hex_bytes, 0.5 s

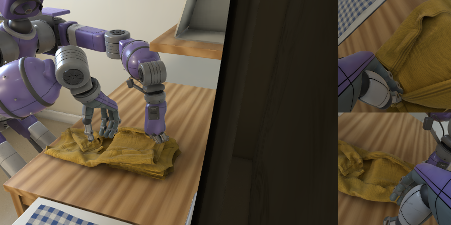R -179 419 620, -10 98 -17, 49 20 85, 30, tips 15 24 124, 21 69 126, 4 69 125, -12 70 122. L -17 518 757, 24 88 41, 10 -44 89, 0, tips 15 -44 124, 22 -53 127, 4 -47 125, -12 -47 122. Base. Camera 592, 2 49 87, 100 -3 0

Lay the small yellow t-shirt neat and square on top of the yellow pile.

800800800800800800AF38008008008008008008008008008008008008157C581B7BC800809FEB800800800800800800800800800800800800800800800
